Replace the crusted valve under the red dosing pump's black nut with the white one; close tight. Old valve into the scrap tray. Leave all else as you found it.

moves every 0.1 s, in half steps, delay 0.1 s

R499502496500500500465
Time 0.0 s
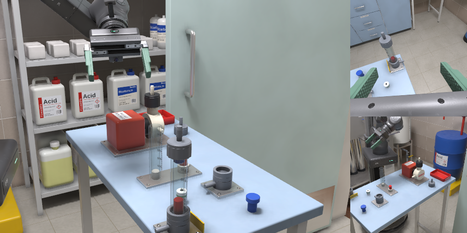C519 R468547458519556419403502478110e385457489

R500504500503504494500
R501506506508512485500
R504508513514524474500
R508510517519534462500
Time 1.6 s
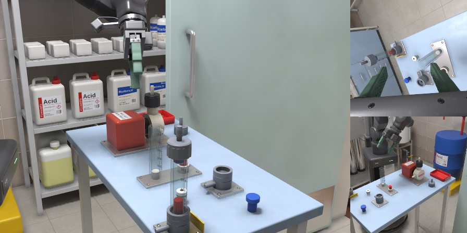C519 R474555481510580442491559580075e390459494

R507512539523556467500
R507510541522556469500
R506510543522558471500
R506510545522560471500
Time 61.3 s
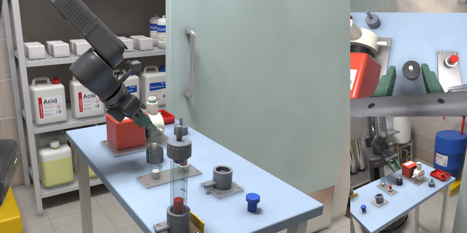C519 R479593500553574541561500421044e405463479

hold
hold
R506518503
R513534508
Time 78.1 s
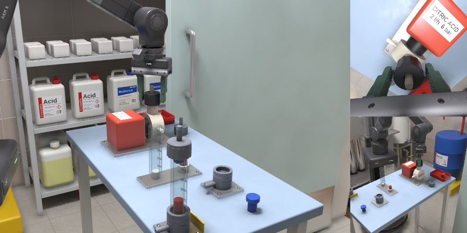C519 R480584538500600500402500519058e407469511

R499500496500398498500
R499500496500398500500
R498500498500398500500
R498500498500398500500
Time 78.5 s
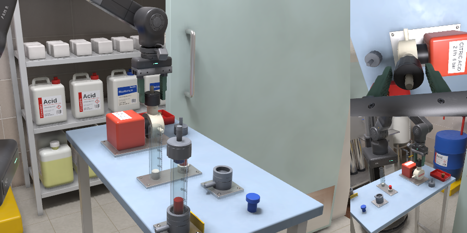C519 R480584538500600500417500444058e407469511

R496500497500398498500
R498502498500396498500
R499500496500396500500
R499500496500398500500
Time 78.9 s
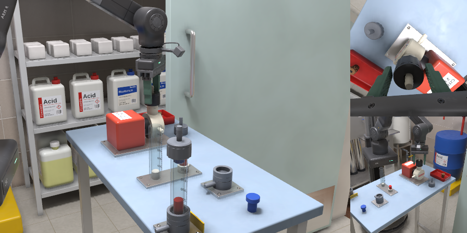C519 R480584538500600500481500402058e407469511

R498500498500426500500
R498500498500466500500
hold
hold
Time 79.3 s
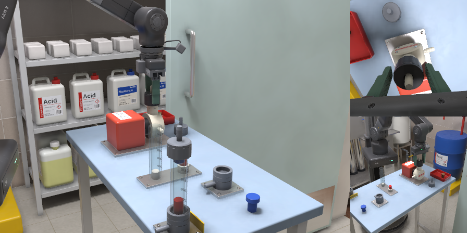C519 R480584538500600500534500406058e407469511

R498502498500502500460
R498502498500502500460
R496500497500500500460
R497500496500500500460
R497500496500500500490
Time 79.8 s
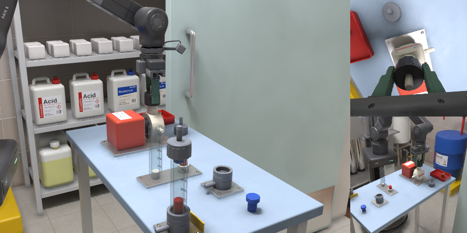C519 R480584538500600500534500406047e407469511

R497500496500528500490
R497500496500570500490
R496500497500594500500
R496500497500602500500
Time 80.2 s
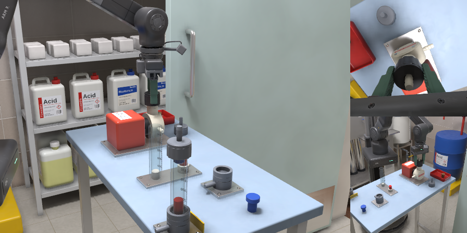C519 R480584538500600500510500400046e407469511

R496500497500604500500
R496500497500604500500
R498500498500604500500
R498500498500604500500
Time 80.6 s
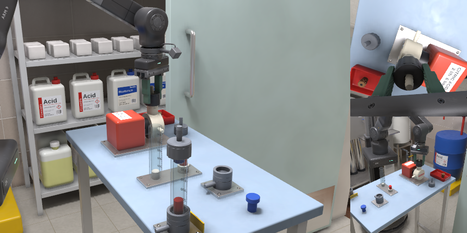C519 R480584538500600500438500422046e407469511

R498500498500604500500
R498500498500604500500
R498500498500604500500
R498500498500602500500
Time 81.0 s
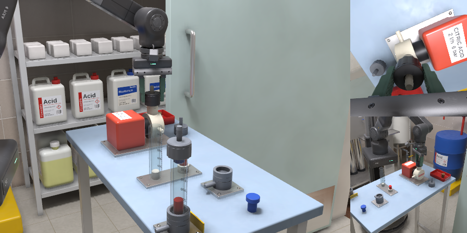C519 R480585538500600500401500489046e407469511

R498500498500602500500
R498500498500604500500
R500500498500604500500
R500500498500602500500
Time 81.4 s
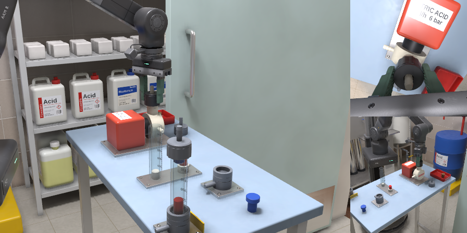C519 R479585538500600500422500563046e407469511

R500500498500602500500
R500500498500602500500
R500500498500604500500
R500500498500604500500
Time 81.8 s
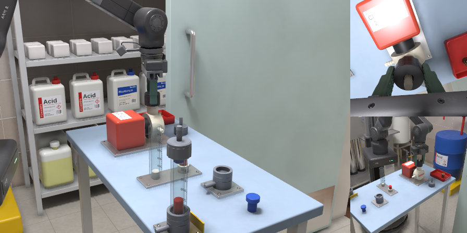C519 R479585538500600500489500599046e407469511

R501500496500602500500
R501500496500602500500
R501500496500604500500
R501500496500604500500
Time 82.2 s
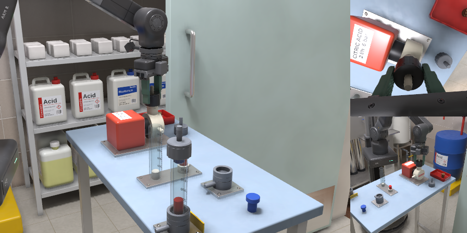C519 R479585538500600500562500578046e407469511

R501500496500602500500
R499500496500602500500
R499500496500602500500
R499500496500604500500
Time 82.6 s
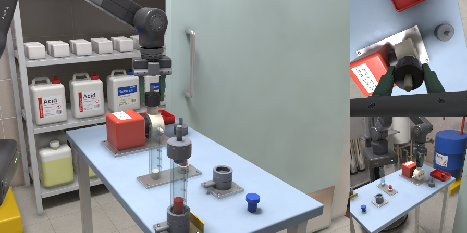C519 R480585538500600500599500512046e407469511

R499500496500604500500
R499500496500602500500
R499500496500576500500
R499500496500534500500
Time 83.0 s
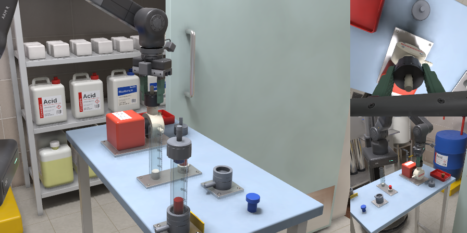C519 R480585538500600500579500438046e408469511

hold
hold
R499500496500500500512
hold
hold
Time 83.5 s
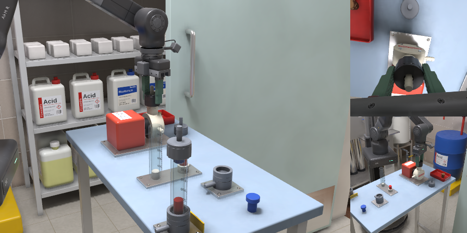C519 R480585538500600500568500427046e408469511

hold
hold
R496500497
R496500497500490500500
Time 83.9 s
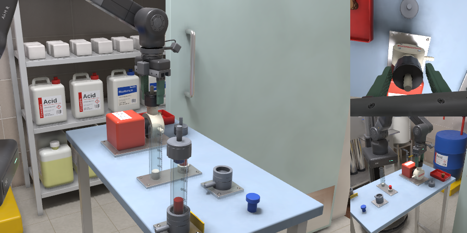C519 R480585538500600500568500427058e408469511

R498500498502452500500
R498500498502414500500
R498500498500400498500
R498500498500398498500
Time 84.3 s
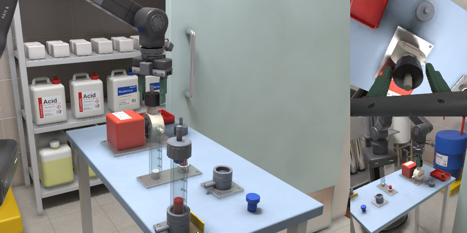C519 R480585538500600500593500463058e408469511

R498502498500398500500
R499502496500398500500
R499500496500396500500
R496500497500396500500
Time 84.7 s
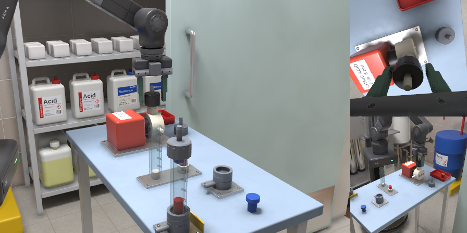C519 R480585538500600500592500539058e407469511

R498500498500398500500
R498500498500398500500
R499500496500398500500
R498500498500398500500
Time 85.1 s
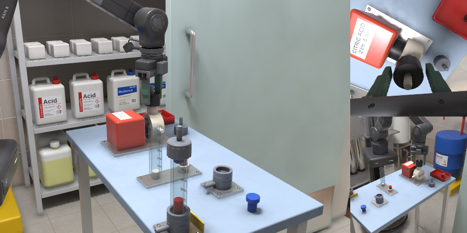C519 R480585538500600500537500593058e407469511

R498500498500398500500
R498502498500396500500
R497502496500396498500
R499500496500398498500
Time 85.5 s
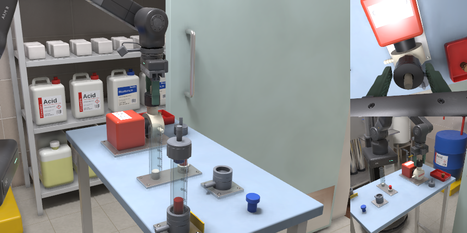C519 R480585538500600500461500592058e408469511

R498500498500398500500
R498500498500398500500
R498500498500398500500
R498500498500396500500
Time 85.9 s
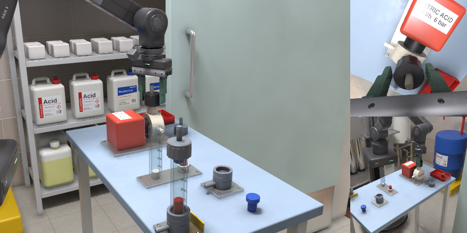C519 R480585538500600500407500538058e407469511

R498502498500396500500
R497500496500398500500
R497500496500398500500
R498500498500398498500
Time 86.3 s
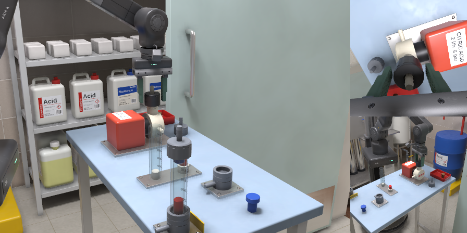C519 R480585538500600500408500461058e408469511

R498502498500398498500
R498500498500398500500
R498500498500396500500
R498500498500396500500
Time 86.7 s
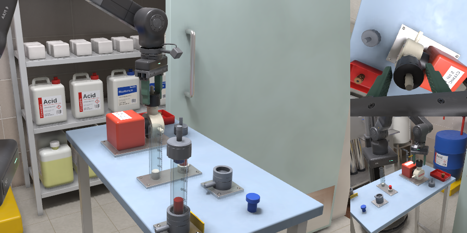C519 R480585538500600500462500408058e407469511

R499500496500398500500
R499500496500408500500
R498502498500446500500
R498502498502482500500
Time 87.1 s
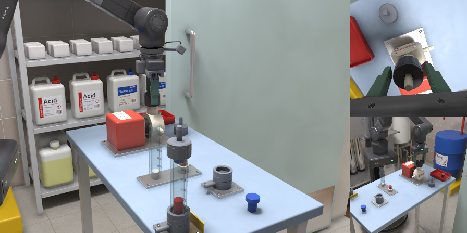C519 R480585538500600500531500405058e407469511

R498500498
hold
R498500498500500498460
R498500498500500498460
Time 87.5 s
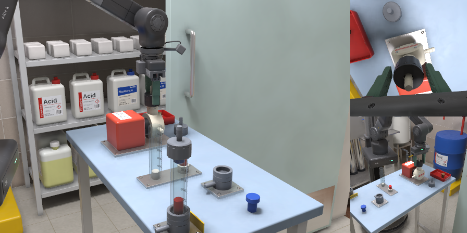C519 R480585538500600500534500406058e408469511

R497500496500500500460
hold
hold
R498500498500500500460
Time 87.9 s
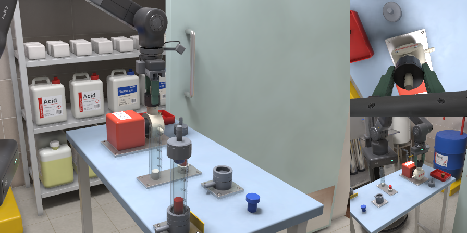C519 R480585538500600500534500406046e407469511

R498500498500510500490
R498500498500548500490
R498502498500586500490
R498502498500600500500
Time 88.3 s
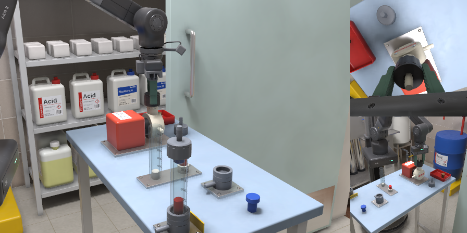C519 R480585538500600500510500400045e407469511

R499502496500602500500
R499502496500602500500
R499502496500604500500
R499502496500604500500
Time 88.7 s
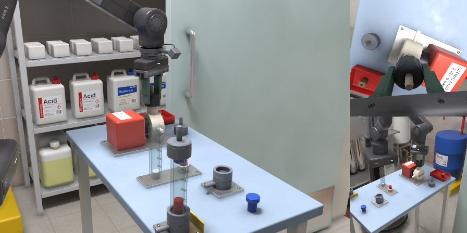C519 R480585538500600500437500422045e407469511

R498502498502602500500
R498502498502602500500
R498502498502604500500
R499502496502604500500
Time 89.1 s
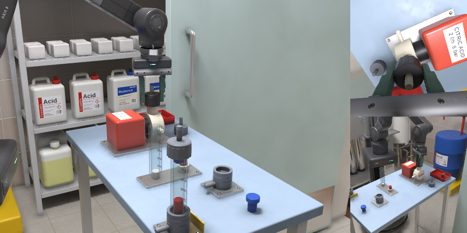C519 R480585538500600500401500489045e407469511

R499502496502602500500
R499502496502602500500
R498502498502604500500
R498502498502604500500
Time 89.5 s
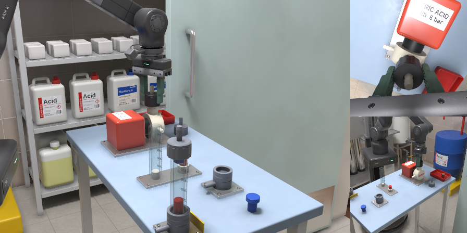C519 R480585538500600500422500563045e408469511

R498502498502602500500
R499502496502602500500
R499502496502602498500
R498502498502604498500
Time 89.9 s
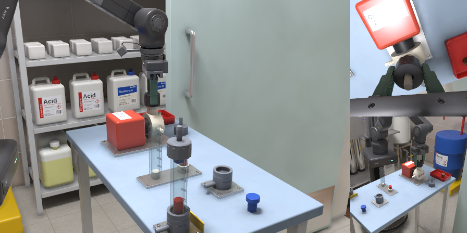C519 R480585538500600500489500599045e408469511

R498502498502604500500
R498502498500602498500
R498502498500602498500
R498502498500604498500
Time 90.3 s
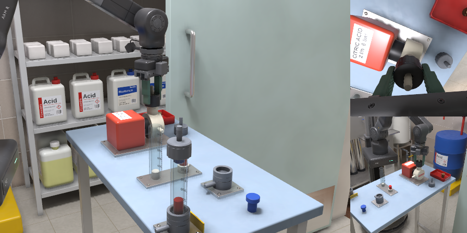C519 R480585538500600500562500578045e408469511

R498502498500604498500
R498502498500602498500
R498502498500602500500
R498502498500602500500
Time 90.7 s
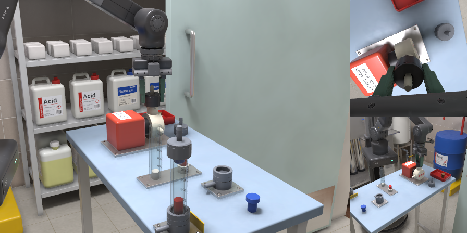C519 R480585538500600500599500511045e408469511

R498502498500602498500
R498502498500604500500
R498502498500594500500
R498502498500556500500
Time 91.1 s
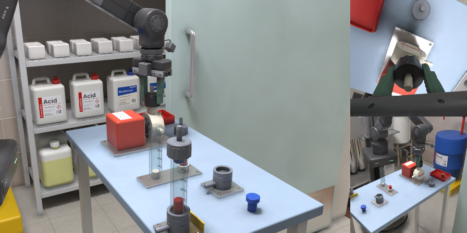C519 R480585538500600500579500438045e408469511

hold
hold
R498500498500500500513
hold
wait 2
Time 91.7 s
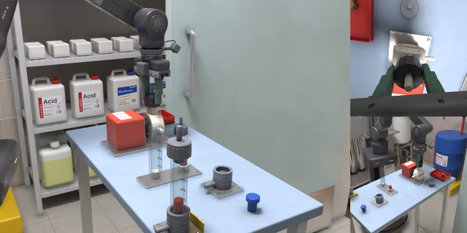C519 R480585538500600500568500427045e408469511

hold
R499502496
hold
R499500496500472500500
R498500498500430498500
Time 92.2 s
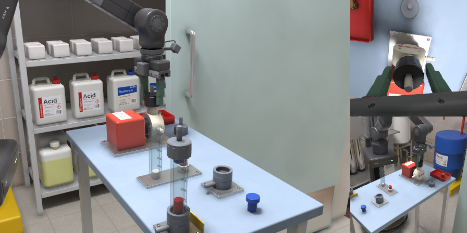C519 R480585538500600500568500427058e408469511

R498500498500406498500
R498500498500398500500
R498500498500396500500
R498502498500398500500
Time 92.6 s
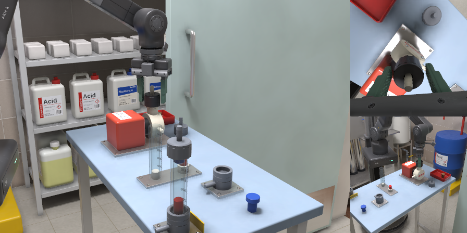C519 R480585538500600500598500482058e408469511

R497500496500398500500
R499500496500398500500
R498500498500398500500
R498502498500396500500
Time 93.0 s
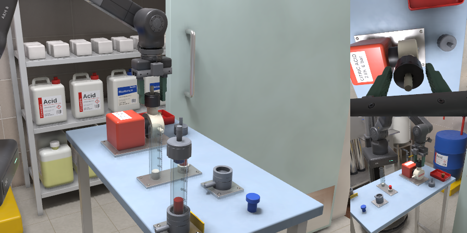C519 R480585538500600500583500556058e408469511

R498500498500396500500
R498500498500398500500
R498500498500398500500
R497502496500398500500
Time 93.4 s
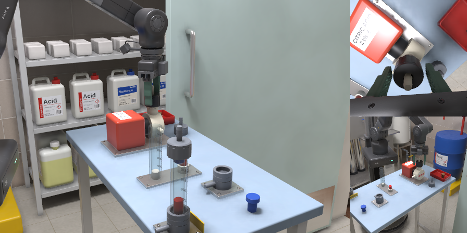C519 R480585538500600500519500598058e408469511

R499502496500398500500
R498500498500398500500
R498500498500396500500
R498500498500396498500
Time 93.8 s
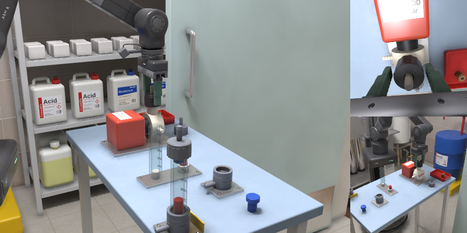C519 R480585538500600500444500583058e408469511

R499500496500398498500
R496500497500398500500
R498500498500398500500
R498502498500398500500
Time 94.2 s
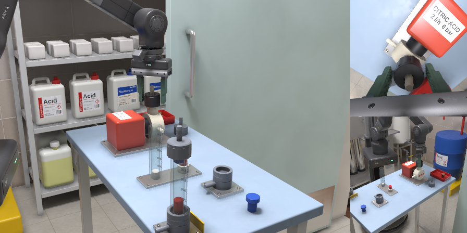C519 R480585538500600500402500519058e408469511

R499502496500398500500
R499500496500396500500
R498500498500396498500
R498500498500398498500
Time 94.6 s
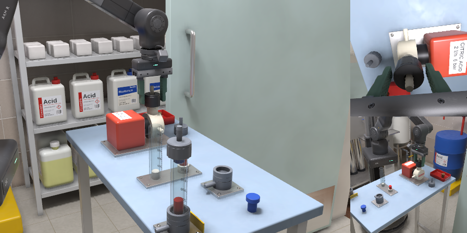C519 R480585538500600500417500444058e408469511

R496500497500398500500
R498500498500398500500
R498500498500398500500
R499500496500398500500
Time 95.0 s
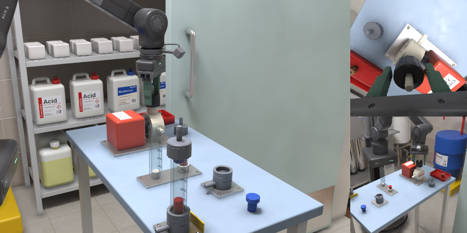C519 R480585538500600500480500402058e408469511

R499502496500424500500
R498502498500466500500
hold
hold
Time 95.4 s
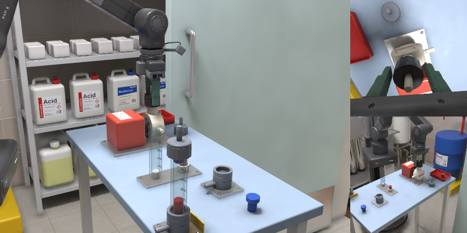C519 R480585538500600500533500406058e408469511

R499500496502500500460
R499500496502500500460
R498500498500500500460
hold
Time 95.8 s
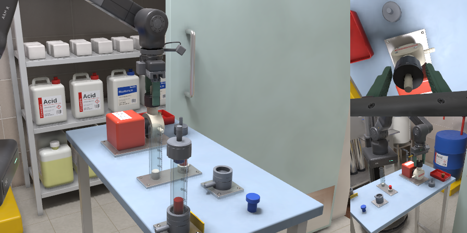C519 R480585538500600500534501406058e408469511

R499500496500500498460
R499500496500500498490
R499500496500502500490
R499500496500528500490
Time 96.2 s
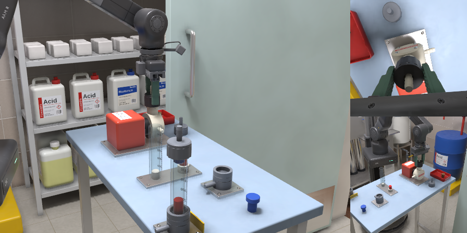C519 R480585538500600500534500406046e408469511

R498500498500572500500
R498500498500598500500
R498500498500606500500
R498500498500606500500
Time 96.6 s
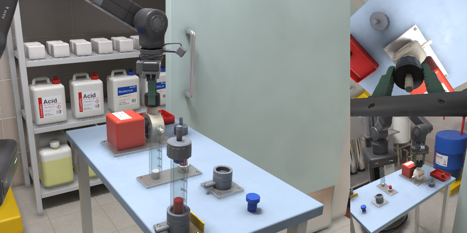C519 R480585538500600500489500401046e408469511

R498500498500606500500
R498500498500608500500
R498500498500608500500
R498500498502606500500
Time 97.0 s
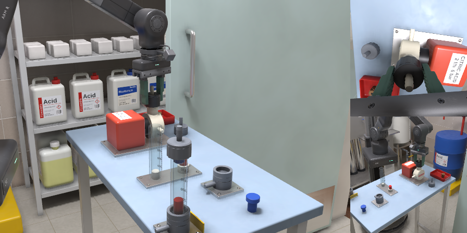C519 R480585538500600500420500440046e408469511

R498500498502606500500
R498500498500606500500
R498500498502606500500
R498500498502608500500
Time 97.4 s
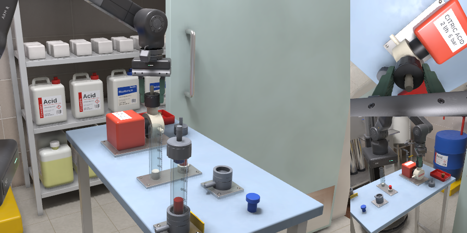C519 R480585538500600500401500516046e408469511

R498500498500608500500
R498500498502606500500
R500500498502606500500
R500500498500606500500
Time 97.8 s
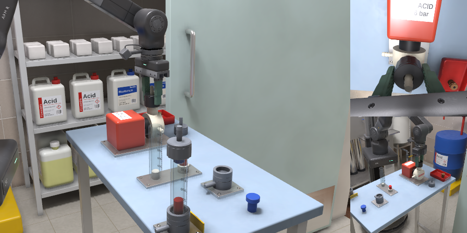C519 R480585538500600500444500583046e408469511

R500500498500606500500
R500500498502608500500
R500500498502608498500
R501500496500606500500
